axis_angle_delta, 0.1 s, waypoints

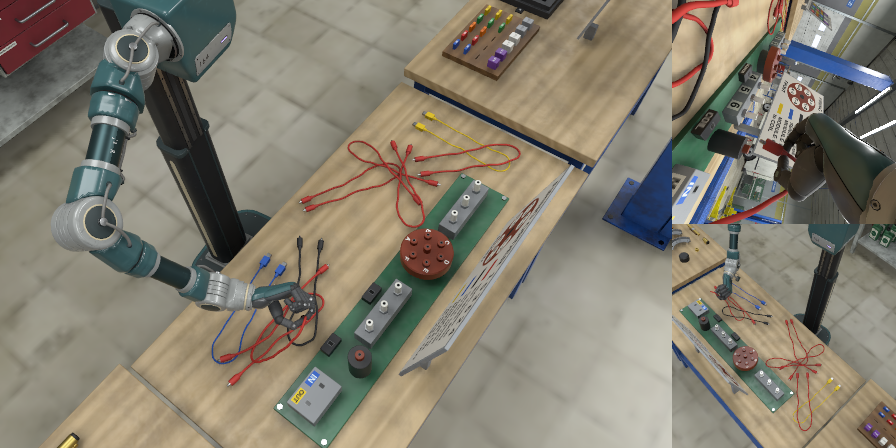R 539 -343 967, 92 -22 -34, 27 96 12, 0, tips 18 37 105, 19 53 107, 6 45 63, -10 43 56, -22 42 51. Base. Camera 889 -722 2181, -30 44 -85, 87 49 -5

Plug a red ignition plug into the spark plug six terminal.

position: 4.2 2.9 -0.1; rotation: -0.54 -0.68 0.50 7.5; thumb: 0.2 1.7 -1.0; index: 0.4 -1.6 -1.0; middle: 0.0 0.0 0.1; ring: 0.0 0.0 0.0; little: 0.1 -0.1 0.0
base: -0.1 0.0 0.0
